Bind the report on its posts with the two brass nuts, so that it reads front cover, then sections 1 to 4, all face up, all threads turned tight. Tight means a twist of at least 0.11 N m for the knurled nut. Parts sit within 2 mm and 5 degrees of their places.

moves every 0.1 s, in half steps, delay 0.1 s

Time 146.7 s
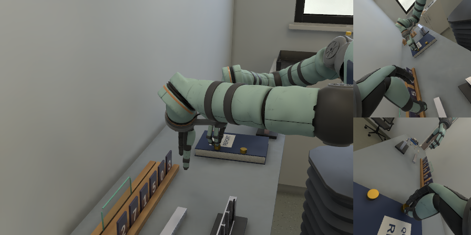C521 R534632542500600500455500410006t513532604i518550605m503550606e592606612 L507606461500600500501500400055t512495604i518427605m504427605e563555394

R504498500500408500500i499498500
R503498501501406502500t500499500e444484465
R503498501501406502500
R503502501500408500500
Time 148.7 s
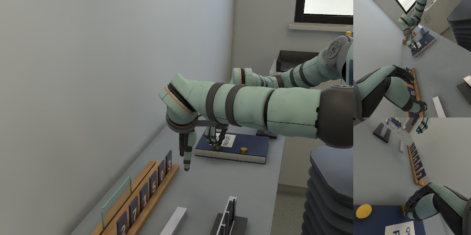C521 R534632541500600501417501444006t512529605i517546605m503549605e595609611 L508607460500600500501500400055t512495604i518427605m504427605e563556394

Ri501507501
Ri500501500
Ri500497499
R503498497
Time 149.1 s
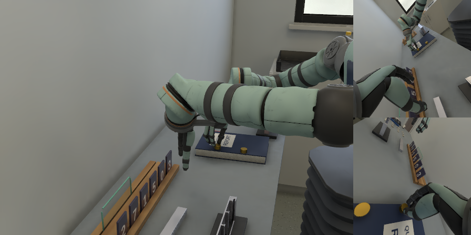C521 R533632542500600501417501444008t514530604i518553606m503549605e595609611 L508607461500600500501500400055t512495604i518427605m504427605e563555394

R505496496496500502500t499501500i500497499
R507496495
hold
hold
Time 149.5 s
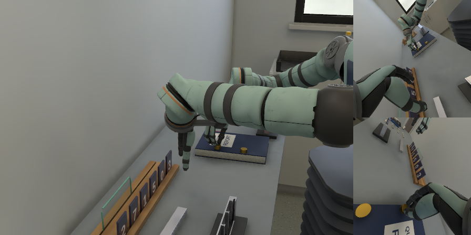C521 R534632541500600501417500444006t512530605i518549605m503549605e595609611 L507607461500600500501500400055t512495604i518427605m504427605e563555394

R506498500497462499500t501501499
R507498501497422499500e497486508
R503496503498410501500t502500500
R503496501498408501500t501499501e469488487
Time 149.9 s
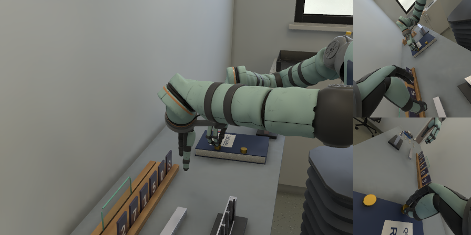C521 R534632541500600500444500417006t513531604i518550605m503550606e594606612 L508607461500600500501500400055t512495604i518427605m504427605e563555394

R502498499501406502500t500498501
R504498498501406502500
R503498501500408500500
R503498501500408500500e439482458
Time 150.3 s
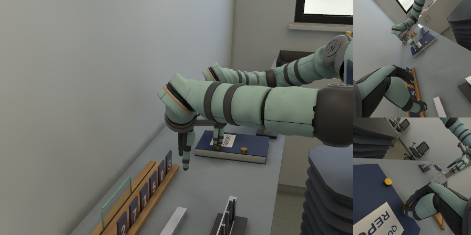C521 R534632541500600500513500401007t513530605i518549605m503550606e583602607 L507607461500600500501500400055t512495604i518427605m504427605e563555394

R503500501500408500500 L503498501
R503504501500416500500
R501510502503448501500
R501516502503486501500
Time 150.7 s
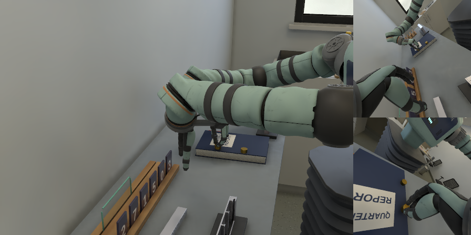C521 R534632541500600498570499428007t513530605i518549605m503550605e573597599 L508607461500600500501500400055t512495604i518427605m504427605e563555394

R503520501500526500500
R502522504500556500500
R502524504502584499500e558546530
R501524502501606497500i500502501e574550536
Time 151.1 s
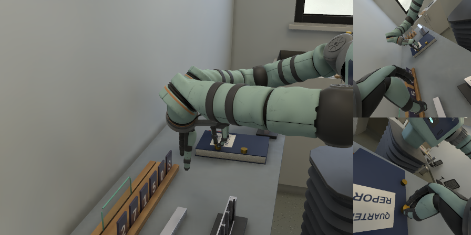C521 R535633541499600499550500413007t512529605i518548604m503549605e579602604 L508607461500600500501500400055t512495604i518427605m504427605e563555394

R501524502499614498500e579544539
R502524504500614500500t501502500e575536534
R501522502498614501500i500503502e566532524
R501522502498616501500i500503502e554534510
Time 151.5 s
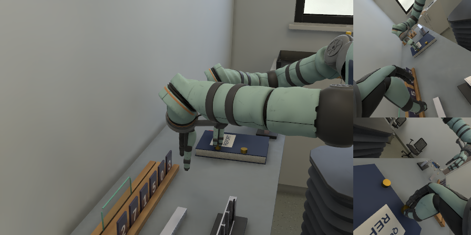C521 R534633541499600501468501405007t511529605i518547604m503549605e593607611 L508607461500600500501500400055t512495604i518427605m504427605e563556394

R501522502497616499500i500504502e536538494
R501522502496614500500t502502500e516546476
R501522502496614502500t503502499i500505501e499552455
R498500505500502500500
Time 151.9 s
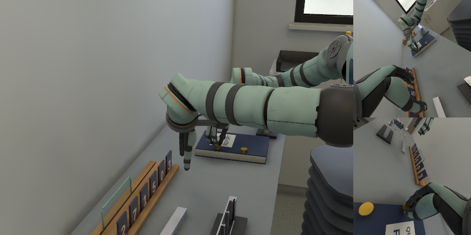C521 R534632541500600501420501441007t512529605i517548605m503549605e596610611 L508606460500600501501501400055t512495604i518427605m504427605e563555394

Ri501505501
hold
R503500501498500501500
Rt500501500i500499500
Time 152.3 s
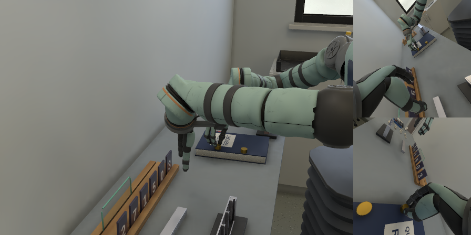C521 R534632541500600502419501441008t514529604i518552606m503549605e595609611 L507607461500600500501500400055t512495604i518427605m504427605e563555394

R505500502i500497499
R505498502496500502500
R506496504494500502500
Rt500502500
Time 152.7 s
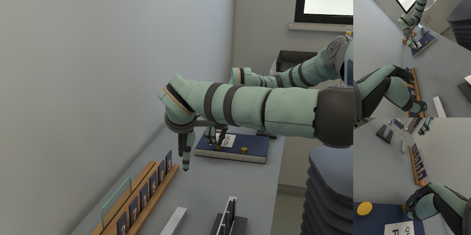C521 R534632541500600501419500441008t513529604i518550605m503549605e596609611 L507607460500600500501500400055t512495604i518427605m504427605e563555394

R502498506500500500500
Rt500502500
hold
Rt499499500
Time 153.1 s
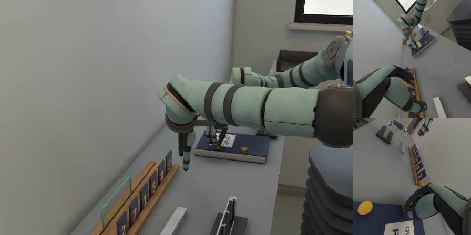C521 R534632542499600501419500441006t513531604i518549605m503549605e596609612 L508607461500600500501500400055t512495604i518427605m504427605e563555394

L501498502
R503498501498498501500
R503498501498472501500
R504498500499434498500e491486504
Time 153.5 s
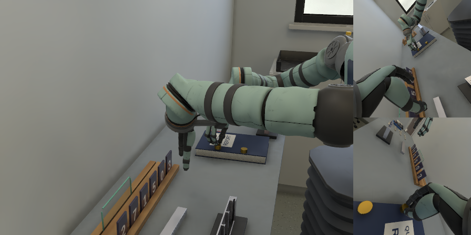C521 R534632541499600500422500438007t513530604i518549605m503549605e596609612 L507607461500600500501500400055t512495604i518427605m504427605e563555394

R503496503499414498500
R503496501499410498500e467486488
R502498499500408500500i499499500
R502498499501406502500
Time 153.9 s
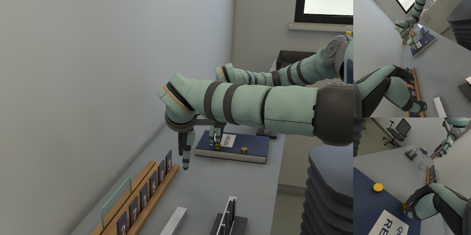C521 R534632542501600500475500403008t513530604i518550605m503550605e590605610 L507607461500600500501500400055t512495604i518427605m504427605e563555394

R503496501500408500500
R503498501500408500500i500498500e439480458
R503500501500408500500
R503502501500410500500i500497499
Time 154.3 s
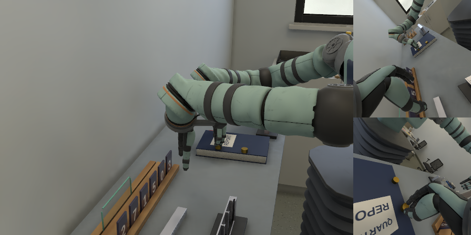C521 R534632542500600499545499411007t513530604i517550606m503549605e577600602 L507607461500600500501500400055t512495604i518427605m504427605e563555394

R501508502501436502500
R501516502
R502520504502516499500i500497499
R500522506502548499500
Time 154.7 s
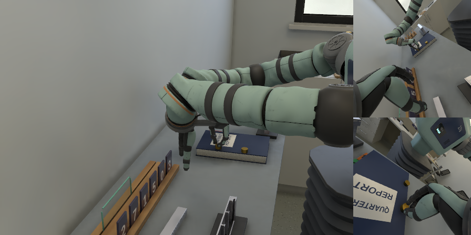C521 R535632541500600499573499432007t512529604i518548605m503549605e573597599 L508606461500600500501500400055t512495604i518427605m504427605e563555394

R499522507502572499500e548544528
R500522504502588499500e561548533
R500522504500596500500t502500501i500500501e569542536
R500522504500598500500e570538534
